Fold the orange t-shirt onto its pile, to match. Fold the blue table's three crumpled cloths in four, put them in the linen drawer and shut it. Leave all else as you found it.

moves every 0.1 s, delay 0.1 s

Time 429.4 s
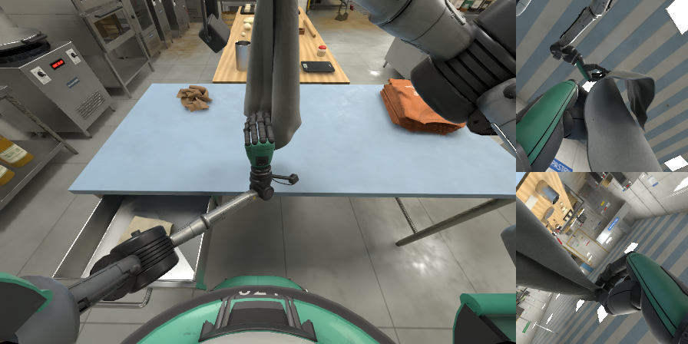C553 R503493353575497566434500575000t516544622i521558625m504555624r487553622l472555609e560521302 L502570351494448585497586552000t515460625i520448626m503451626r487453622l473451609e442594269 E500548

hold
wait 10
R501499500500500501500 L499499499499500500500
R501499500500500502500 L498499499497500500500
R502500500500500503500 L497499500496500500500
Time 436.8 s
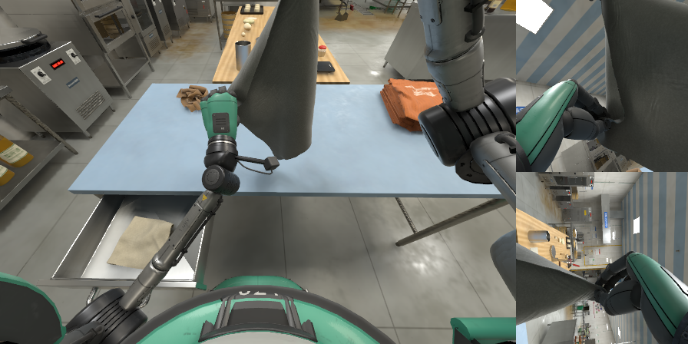C553 R520500354546551572441457568000t516544622i521558625m504555624r487553622l472555609e575541299 L480560353496533594501594467000t514459625i520448626m503451626r487453622l473451609e429603242 E500548

R510506502499499510500 L490490502489505499500
R509506501498499510500e510510495 L492490502489506499500
R509506501498498510500 L492490503489506499500
R510506501499498510500 L492489503489505500500
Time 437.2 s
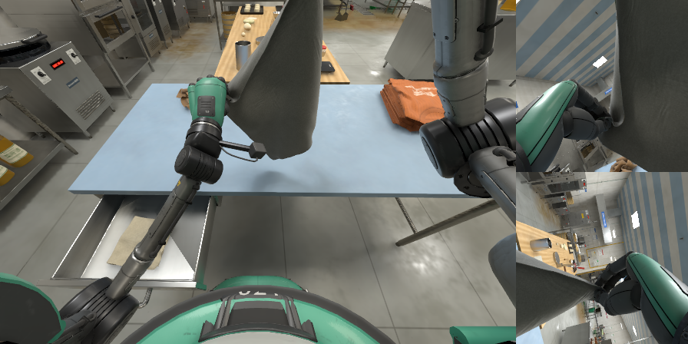C553 R524503355537558572446450568000t516544622i521558625m504555624r487553622l472555609e579546296 L476556354504548588499588452000t514459625i520448626m503451626r487453622l473451609e422600249 E500548

R510507500499499510500 L492489502490505500500
R510507501499499509500 L493490502489505499500
R509508501499498509500 L494490503489505499500
R508508501499498510500 L495490503489505499500
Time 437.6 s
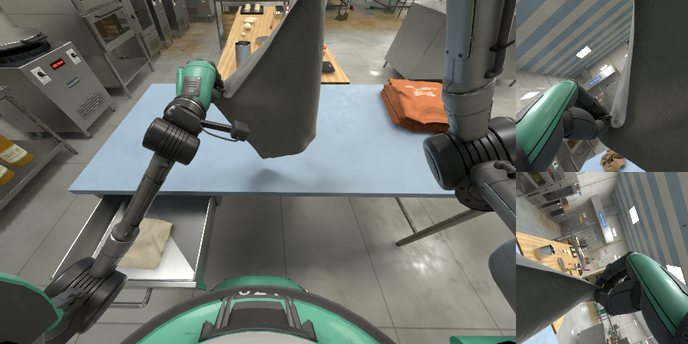C553 R527506355528563572451444567000t516544622i521557625m504555624r487553622l472555609e581551294 L473552355510559580496581441000t514459625i520448626m503451626r487453622l473451609e418596256 E500548

R508508501499499510500 L495490502490506500500
R508508500499499509500 L494490502493508499500
R508509500499499509500 L494491502496511499500
R507509501499498509500 L495492502498512499500
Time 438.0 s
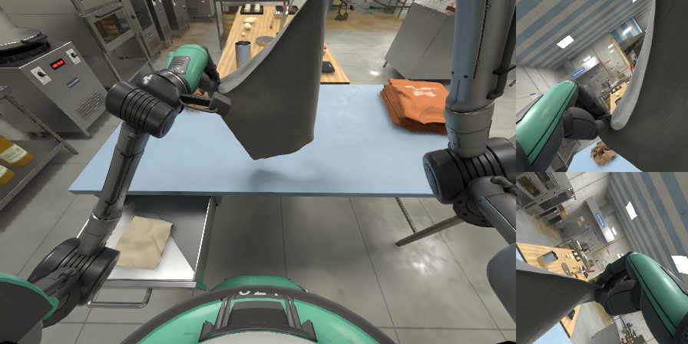C553 R530510355515568572459438567000t516544622i521557625m504555624r487553622l472555609e584559290 L471548356519570569490572431000t514459625i520448626m503451626r487453622l473451609e411590264 E500548

R507509501499498509500 L495491501498512499500
R507510501498499508500 L495492502498512498500
R507510501499499508500 L495492502498512498500
R506511501499499508500 L496492502499512499500
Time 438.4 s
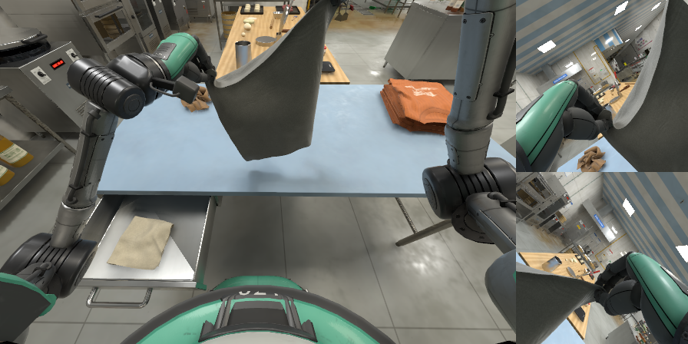C553 R533514356505570571466435567000t516544622i521557625m504555624r487553622l472555609e586565286 L470545356532571563479570432000t514459625i520448626m503451626r487453622l473451609e404584265 E500548

R506511500499499508500 L496492502499512499500
R506511500499499508500 L496492502498511498500
R506511501499498508500 L496492502498510498500
R506510501499498507500 L497492502498510499500
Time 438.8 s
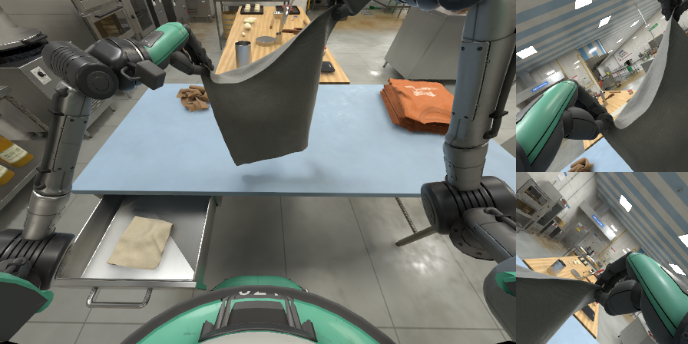C553 R535519356496571570471432567000t516544622i521557625m504555624r487553622l472555609e587570282 L468542357542571556470569434000t514459625i520448626m503451626r487453622l473451609e399580266 E500548

R505510501499499507500 L497492502499510499500
R504511501499499507500 L497493502499509499500t503480492
R504511500499499506500 L497494502498509499500
R504510500499499506500 L497494502498509499500
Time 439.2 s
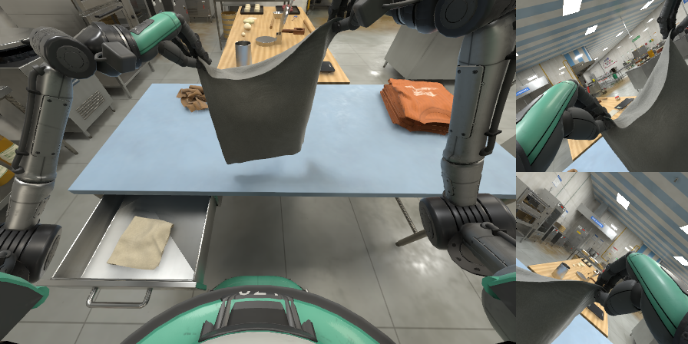C553 R537524357486571569478430568000t516544622i521557625m504555624r487553622l472555609e588576276 L467538358551572547461568438000t514459625i520448626m503451626r487453622l473451609e396575268 E500548

R505509501499499506500 L498494501499508499500
R504509501500499506500 L499494501499507499500
R503509500500499505500 L499494501499507499500
R503508500499500504500 L499494502499507499500
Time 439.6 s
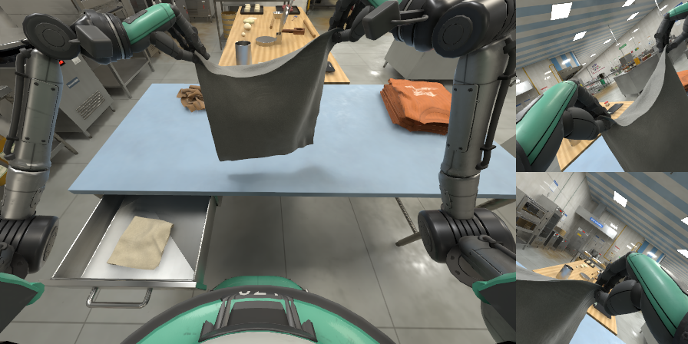C553 R538528357479570568482429568000t516544622i521557625m504555624r487553622l472555609e588580272 L467536358557572540455568441000t514459625i520448626m503451627r487453622l473451609e396573270 E500548

R503507500499500504500 L498495502499506500500e500494506
R502507501499499504500 L499496501499505500500e500494505
R502506500500499504500 L499496500499505499500
R502505500500500503500 L500496500500505499500
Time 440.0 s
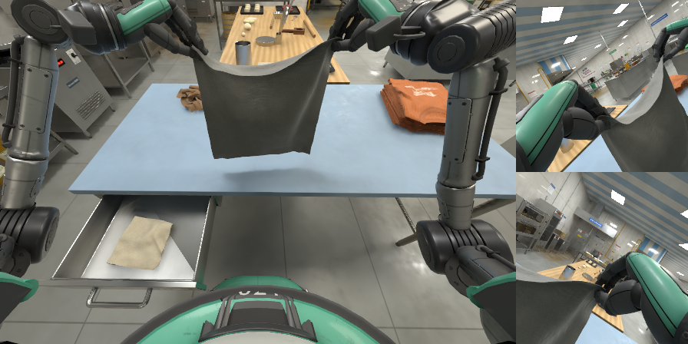C553 R539531357474570567486429569000t516544622i521557625m504555624r487553622l472555609e587583269 L466534358561572533451567445000t514459625i520448626m503451627r487453622l473451609e397571273 E500548

R501505500500500503500 L499496501500504500500
hold
hold
hold
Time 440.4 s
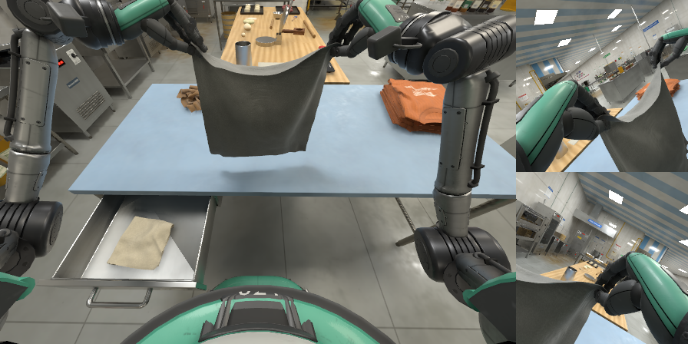C553 R539533357471568567489428569000t516544622i521557625m504555624r487553622l472555609e587585267 L466533359563572530448567447000t514459625i520448626m503451627r487453622l473451609e398570275 E500548

hold
hold
hold
hold
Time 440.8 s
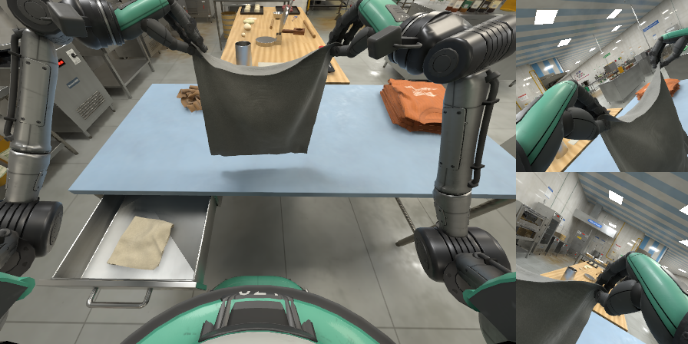C553 R539533357471568567489428569000t516544622i521557625m504555624r487553622l472555609e587585267 L466533359563572530448567447000t514459625i520448626m503451627r487453622l473451609e398570275 E500548

hold
hold
hold
hold
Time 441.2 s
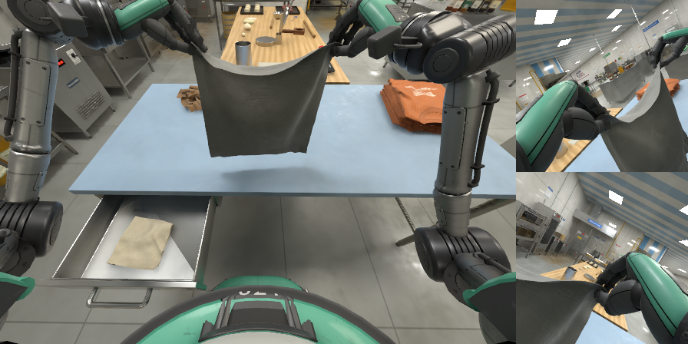C553 R539533357471568567489428569000t516544622i521557625m504555624r487553622l472555609e587585267 L466533359563572530448567447000t514459625i520448626m503451627r487453622l473451609e398570275 E500548

hold
hold
R501501496 L500501496
R501503493 L499502493
R501504491 L499503491
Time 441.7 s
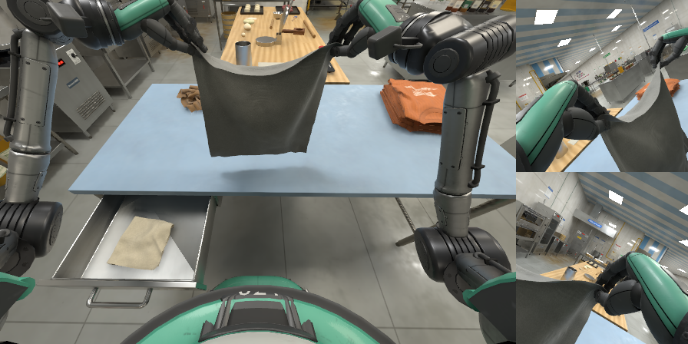C553 R540533356471568567489428569000t516544622i521557625m504555624r487553622l472555609e587586265 L466533358563572530448567447000t514459625i520448626m503451627r487453622l473451609e397571274 E500548

R501504491 L499503491
R500504491 L499504491
R500505492 L499504491
R501505492 L499504492
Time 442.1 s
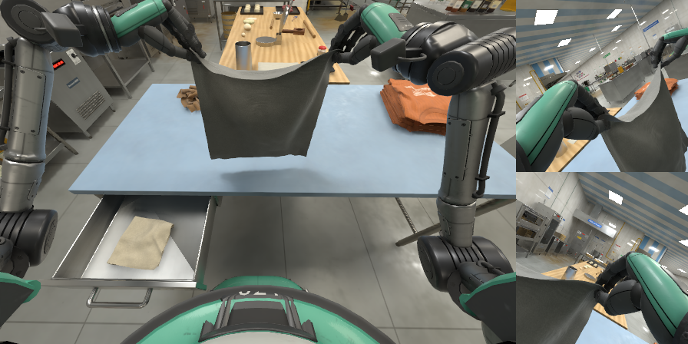C553 R540535353471568567489428568000t516544622i521557625m504555624r487553622l472555609e588587263 L466535354563572530448567447000t514459625i520448626m503451627r487453622l473451609e396572271 E500548

R501506492 L499505492
R501506492 L498505492
R501506492 L498506492
R501507493 L499506493
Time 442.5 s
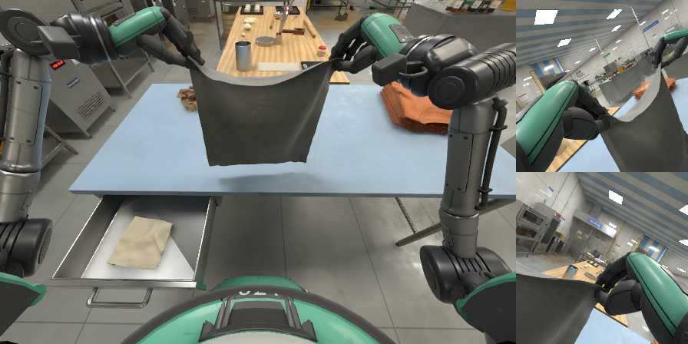C553 R540538350471568567489428568000t516544622i521557625m504555624r487553622l472555609e588589259 L465537351563572530448567447000t514459625i520448626m503451627r487453622l473451609e395574268 E500548

R501507493 L499506493
R501508494 L499506494
R501508495 L499507494
R501508496 L499508495
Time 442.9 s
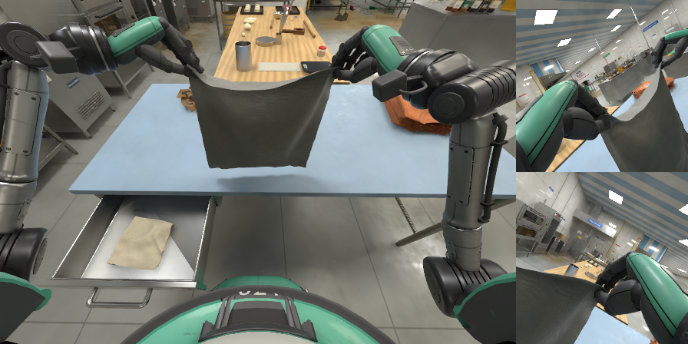C553 R540541347471568567489428569000t516544622i521557625m504555624r487553622l472555609e589591253 L464540348563572530448567447000t514459625i520448626m503451627r487453622l473451609e393576263 E500548

R501509496 L499508496
R500509497 L500508497
R500509498 L500508498
R500510499 L500509499
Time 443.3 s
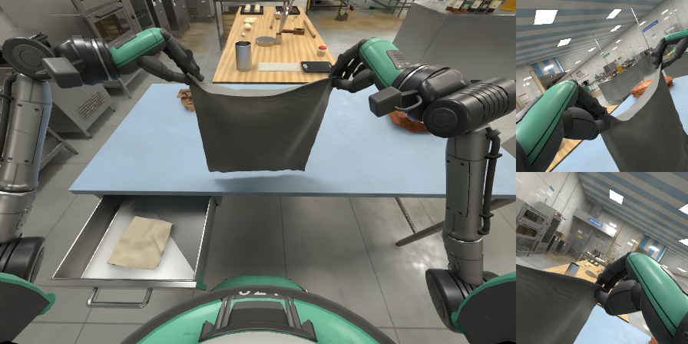C553 R541545345471568567489428568000t516544622i521557625m504555624r487553622l472555609e588593248 L464544346563572530448567447000t514459625i520448626m503451627r487453622l473451609e393578261 E500548

R500510500 L500510500
R500511502 L500511502
R500511504 L500511505
R500512506 L500511506
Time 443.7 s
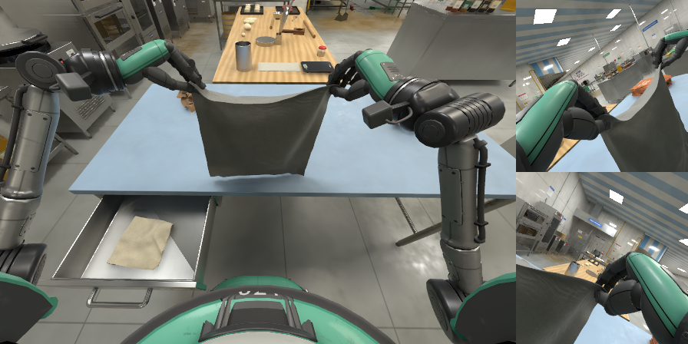C553 R541550346471568567489428568000t516544622i521557625m504555624r487553622l472555609e588594245 L464548347563572530448567447000t514459625i520448626m503451627r487453622l473451609e394580259 E500548

R501512507 L500512507
R501512508 L501513508
R500512508 L501512509
R500512509 L500512509
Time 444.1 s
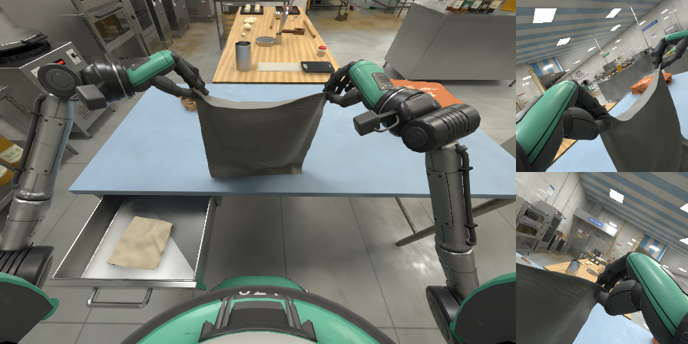C553 R541554348471568567489428569000t516544622i521557625m504555624r487553622l472555609e587595243 L464553350563572530448567447000t514459625i520448626m503451627r487453622l473451609e395581259 E500548

R500512509 L500512508
R501513509 L500512509
R501512510 L500512510
R500512511 L500512511
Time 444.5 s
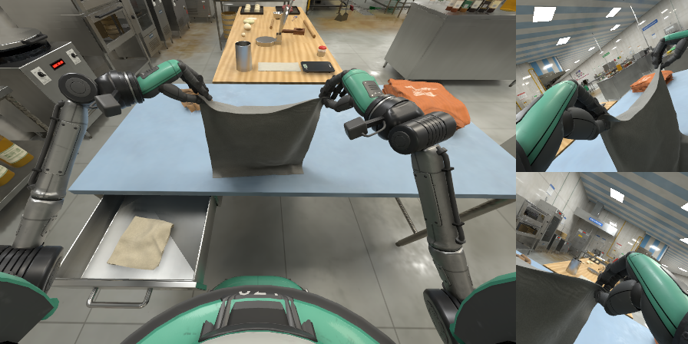C553 R541560353471568567489428569000t516544622i521557625m504555624r487553622l472555609e586596242 L464559354563572530448567447000t514459625i520448626m503451627r487453622l473451609e398583260 E500548

R500513511 L501512512
R500512512 L501512513
R501512512 L500512513
R501512513 L500512513
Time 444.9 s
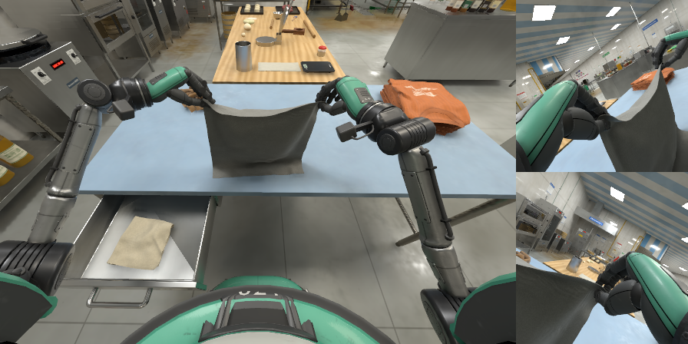C553 R541565357471568567489428569000t516544622i521557625m504555624r487553622l472555609e585596243 L465564359563572529448567447000t514459625i520448626m503451627r487453622l473451609e400584262 E500548

R500512513 L500512513
R500512513 L501512513
R501512513 L501511513
R501512513 L500511513
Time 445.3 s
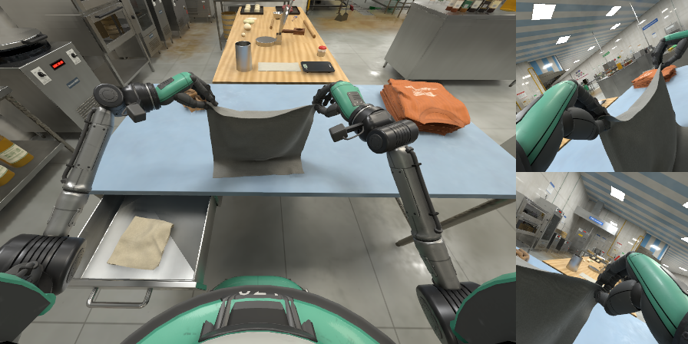C553 R541571363471568567489428569000t516544622i521557625m504555624r487553622l472555609e584596245 L465569365563572529448567447000t514459625i520448626m503451627r487453622l473451609e404584265 E500548

R501511512 L500512513
R500511512 L500511513
R500511512 L501511512
R500511512 L501511512
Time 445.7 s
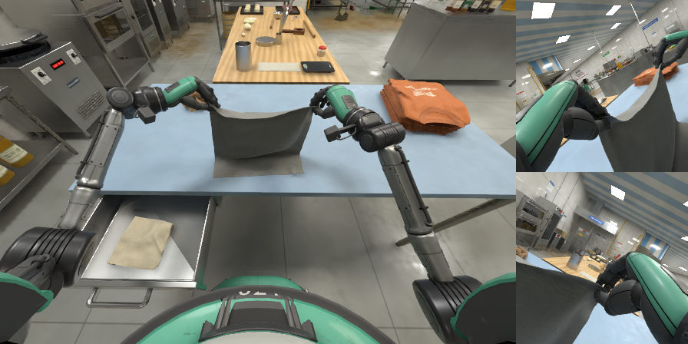C553 R542576369471568567489428569000t516544622i521557625m504555624r487553622l472555609e584596248 L465574371563572529448567447000t514459625i520448626m503451627r487453622l473451609e408584269 E500548

R501511512 L500510512
R501510511 L500510511
R501510511 L500510511
R500510511 L500509511
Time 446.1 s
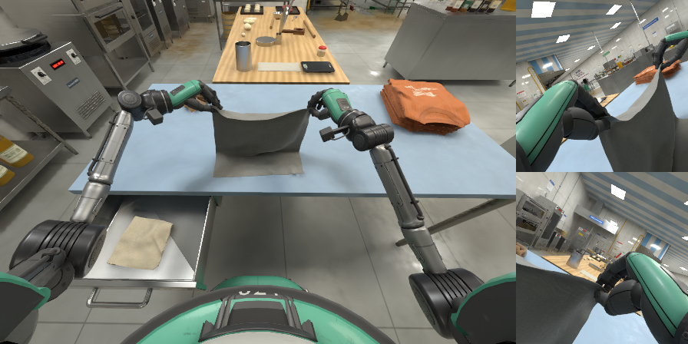C553 R542581374471568567489428569000t516544622i521557625m504555624r487553622l472555609e583595251 L466579375563572529448567447000t514459625i520448626m503451627r487453622l473451609e411584272 E500548

R500509511 L501509511
R500509511 L500510511
R501509510 L500509511
R501508510 L500509511500499500500
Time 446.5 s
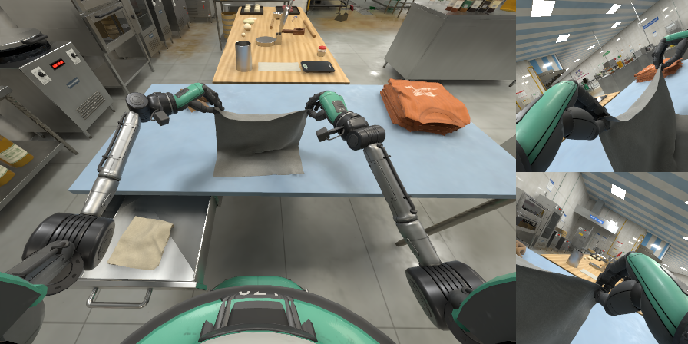C553 R542585379471568567489428569000t516544622i521557625m504555624r487553622l472555609e583594253 L466583380563572529448567447000t514459625i520448626m503451627r487453622l473451609e414583275 E500548

R501508510 L500508510
R500509510 L500508510
R500508510 L500508510
R500508509 L500507510
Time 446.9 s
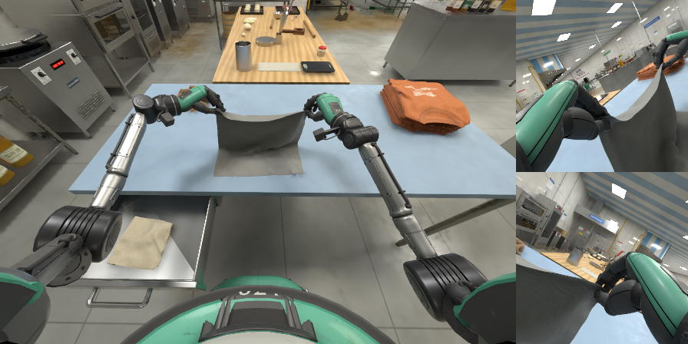C553 R542589383471568567489428569000t516544622i521557625m504555624r487553622l472555609e582593257 L466587385563572530448567447000t514459625i520448626m503451627r487453622l473451609e417582278 E500548

R500507508 L501507509
R501506508 L500506508
R501506508 L500507508
R500506508 L500506508
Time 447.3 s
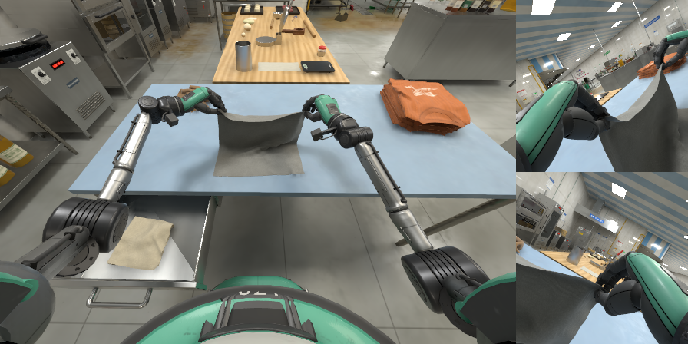C553 R543592387471568567489428569000t516544622i521557625m504555624r487553622l472555609e582592259 L466590389563572530448567447000t514459625i520448626m503451627r487453622l473451609e420580281 E500548

R500506508 L500505508
R501506507 L500505507
R501505506 L501505506
R500505506 L501505506
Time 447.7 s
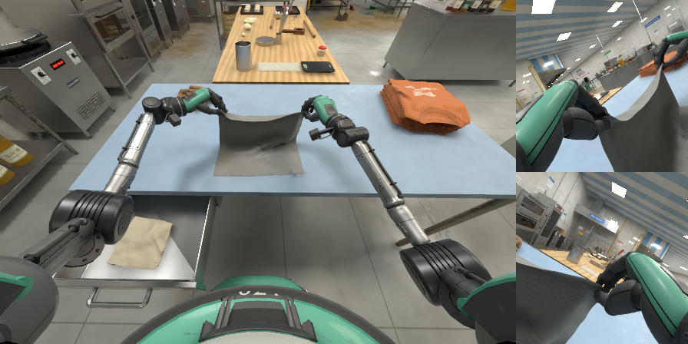C553 R543595390471568567489428569000t516544622i521557625m504555624r487553622l472555609e582591262 L466593392563572530448567447000t514459625i520448626m503451627r487453622l473451609e422578284 E500548

R500504506 L500504506
hold
hold
hold
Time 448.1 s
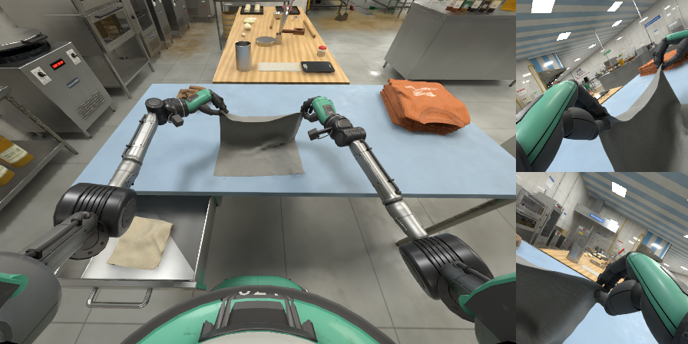C553 R543596392471568567489428569000t516544622i521557625m504555624r487553622l472555609e582590263 L467594394563572530448567447000t514459625i520448626m503451627r487453622l473451609e423576286 E500548

hold
hold
R500499498 L500500498
R500499495 L499499495
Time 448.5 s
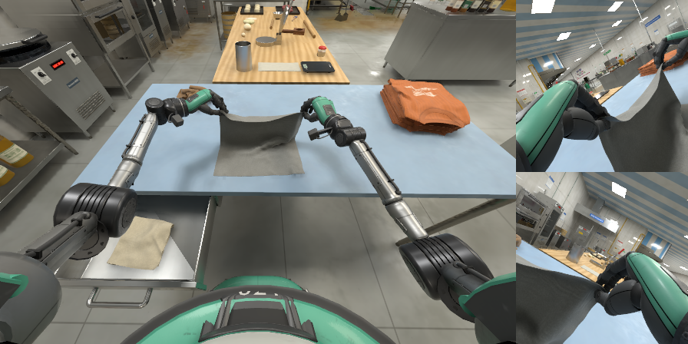C553 R543596392471568567489428569000t516544622i521557625m504555624r487553622l472555609e582590263 L467594394563572530448567447000t514459625i520448626m503451627r487453622l473451609e423577286 E500548

R500498492 L499498493
R500498491 L499499491
R500498490 L499499490
R500498489 L499499488
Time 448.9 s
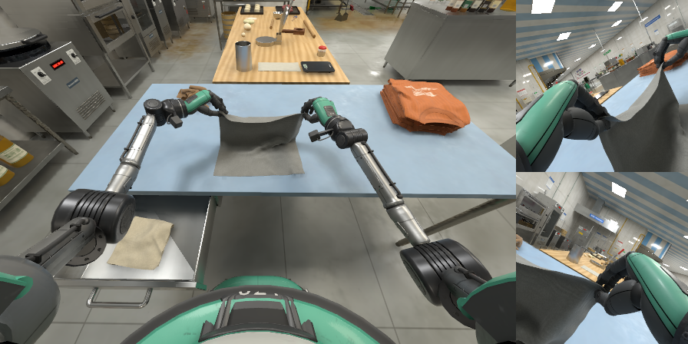C553 R543596389471568567489428569000t516544622i521557625m504555624r487553622l472555609e582592260 L466594391563572530448567447000t514459625i520448626m503451627r487453622l473451609e421580282 E500548

R500498488 L500498487
R500498487 L499499487
R500499486 L499499486
R500499486 L500499485
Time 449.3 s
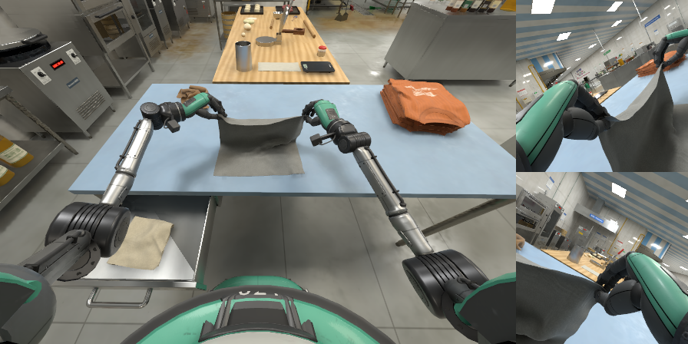C553 R543595384471568567489428569000t516544622i521557625m504555624r487553622l472555609e583593256 L466594386563572530448567447000t514459625i520448626m503451627r487453622l473451609e419583278 E500548

R500500485 L500500485
R500501485 L499500485500501500500e490506487
R499502484 L500502484
R499503484 L500504483
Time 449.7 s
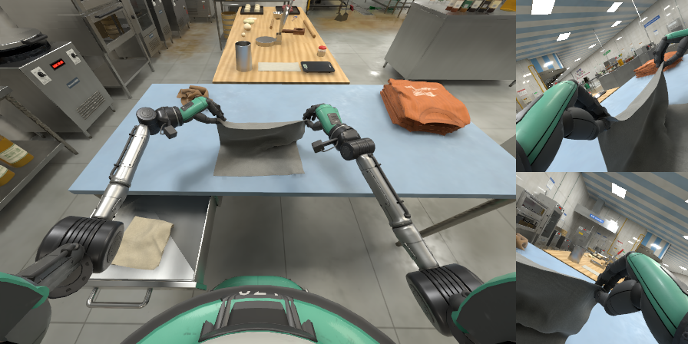C553 R543595378471568567489428569000t516544622i521557625m504555624r487553622l472555609e583595250 L465594380563572530448567447000t514459625i520448626m503451627r487453622l473451609e415586272 E500548

R499506484 L500506483
R500508484 L499507484
R500510484 L499509485
R499511485 L499511485
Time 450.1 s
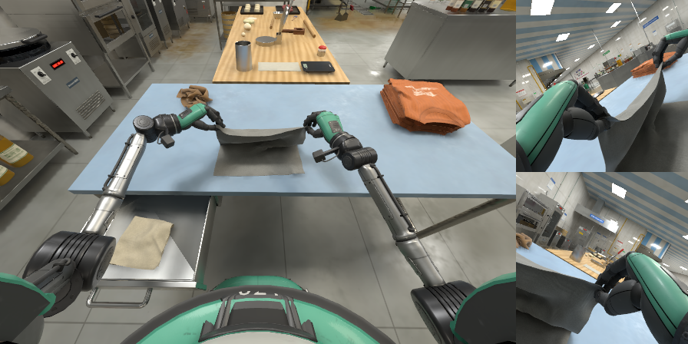C553 R542597371471568567489428568000t516544622i521557625m504555624r487553622l472555609e583597243 L465596373563572530448567447000t514459625i520448626m503451627r487453622l473451609e413589266 E500548

R499511486 L500512486
R499510487 L500511487
R500511488 L500510488
R500511489 L500510489
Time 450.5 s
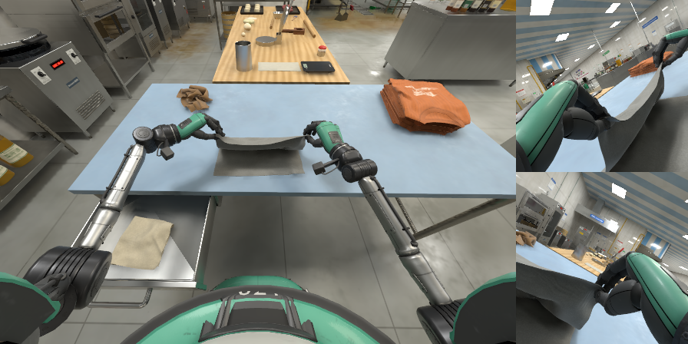C553 R542602365471568567489428569000t516544622i521557625m504555624r487553622l472555609e583598235 L465601366563572530448567447000t514459625i520448626m503451627r487453622l473451609e412593258 E500548

R500511490 L500511490
R500511491 L500512491
R500512492 L500511492
R499512493 L500511493
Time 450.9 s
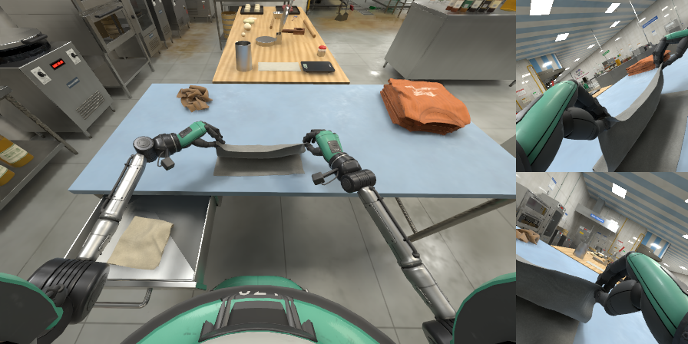C553 R542607360471568567489428568000t516544622i521557625m504555624r487553622l472555609e583598231 L465606362563572530448567447000t514459625i520448626m503451627r487453622l473451609e412594254 E500548

R499511494 L500511494
R500510494 L500511494
R500509495 L500509495
R500509496 L499508496
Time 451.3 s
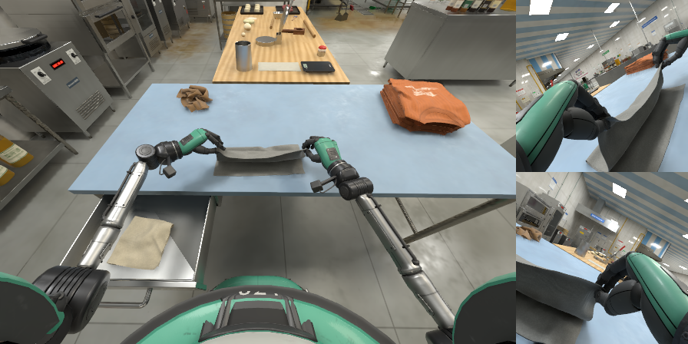C553 R542611358471568567489428568000t516544622i521557625m504555624r487553622l472555609e583598229 L465610360563572530448567447000t514459625i520448626m503451627r487453622l473451609e412595252 E500548

R500507497 L499507497
R500505498 L500505498
R500503499 L500503499
hold
